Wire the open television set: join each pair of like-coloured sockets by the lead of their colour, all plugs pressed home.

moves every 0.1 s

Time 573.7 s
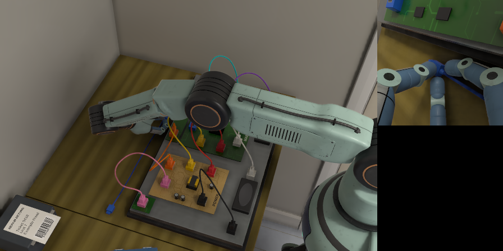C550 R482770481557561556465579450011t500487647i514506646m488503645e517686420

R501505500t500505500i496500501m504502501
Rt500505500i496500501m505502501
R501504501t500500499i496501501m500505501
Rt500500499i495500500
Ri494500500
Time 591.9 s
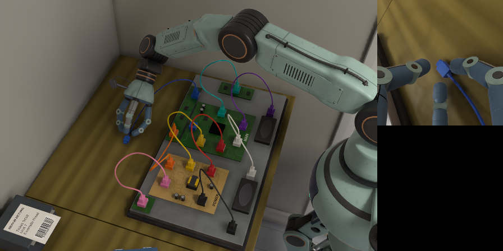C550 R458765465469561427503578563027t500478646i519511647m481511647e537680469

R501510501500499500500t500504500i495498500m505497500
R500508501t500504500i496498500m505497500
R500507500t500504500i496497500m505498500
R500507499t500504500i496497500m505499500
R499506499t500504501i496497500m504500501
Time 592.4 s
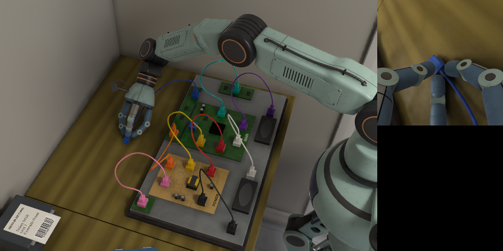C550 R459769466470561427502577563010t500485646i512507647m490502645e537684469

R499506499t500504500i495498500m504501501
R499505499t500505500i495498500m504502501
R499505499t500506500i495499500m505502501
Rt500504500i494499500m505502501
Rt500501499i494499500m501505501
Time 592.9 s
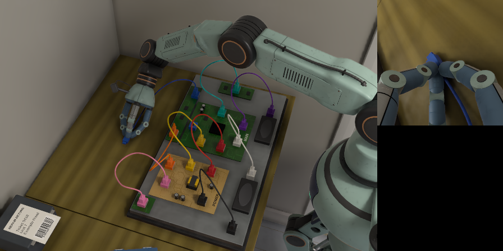C550 R459770466470561427502577563003t500488649i509502647m493499647e537685469

Rt500507496i493499497m507502497
R499503498t500511495i490498494m511500495
R499501498
R499497499
R499494499
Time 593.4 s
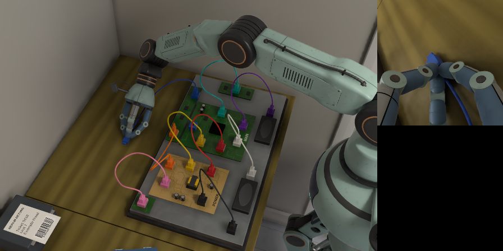C550 R458769466470561427502577563000t500491647i507503647m494500647e537684469

R499490499i491496495
R500486500
R500483500
R501489500
hold
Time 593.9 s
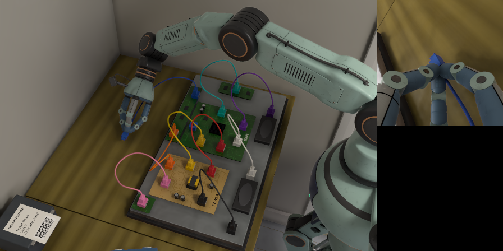C550 R458763466469561427502577563000t500491647i507504647m494501647e538678469

R500500500
hold
R500500500
R501500501 B501501500
R503500503 B502503500
R504500504 B503505500
R506501505 B504507500
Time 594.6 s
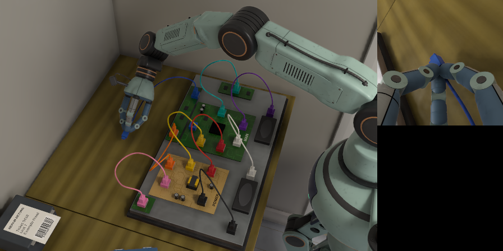C550 R458763466469561427502577563000t500491647i507504647m494501647e537678469

R508501506 B505509500
R509500508 B505511500
R509500508 B506512500
R511500508 B507513500
R511500509 B507513500
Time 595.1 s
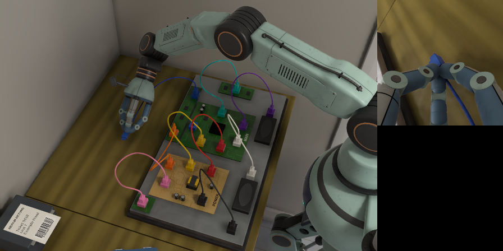C550 R459763465469561427502577563000t500491647i507504647m494501647e534676466

R511500510 B507513500
R512500510 B507513500
R511500509 B507513500
R510500508 B507512500
R509500508 B506510500
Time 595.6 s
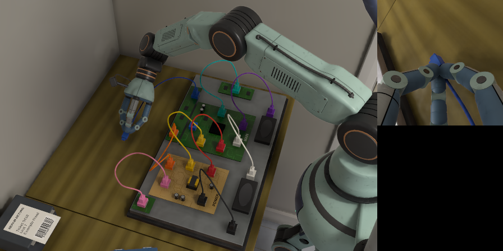C550 R459763465469561427502577563000t500491647i507504647m494501647e531674464

R508500507 B505509499
R506500505 B504507499
R504500504 B503506500
R503500503
hold
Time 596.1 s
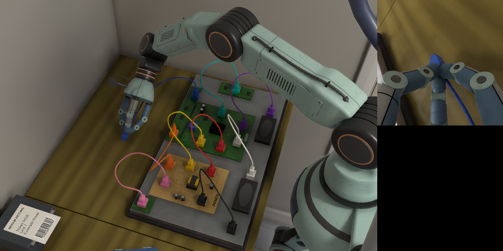C550 R458763465469561427502577563000t500491647i507504647m494501647e530674463

hold
hold
hold
hold
hold
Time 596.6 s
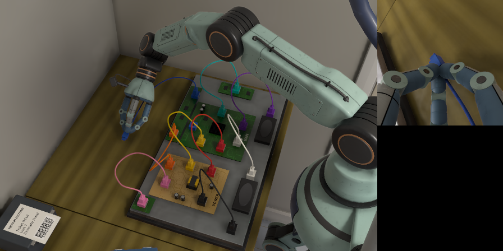C550 R459763465469561427502577563000t500491647i507504647m494501647e530674463

hold
R507490500501503493500
R515480500502506485500
R520476500503509479500
R523479500504512474500
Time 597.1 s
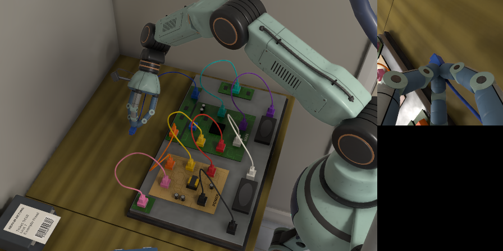C550 R466755466477570432528571564000t500491647i507504647m494501647e532663461

R524480500506513473500
R525480500507514473500
R525480500508515473500
R525480500508515474500
R525481500509515475500
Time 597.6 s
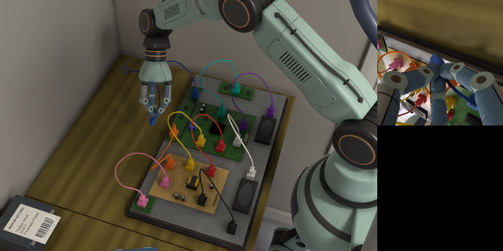C550 R480745466499585447573537557000t500491647i507504647m494501647e535645453

R525481500510516475500
R526482500512516476500
R526483500513516477500
R526484499513517478500
R527486500514518479500
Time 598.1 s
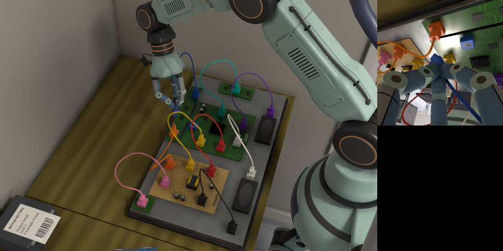C550 R495736467522591464594490532000t500491647i507503647m494501647e539633445

R527492500516517479500
R525501500517517480500
R515515499517517481500
R506526499517516483500
R501528500514512487500
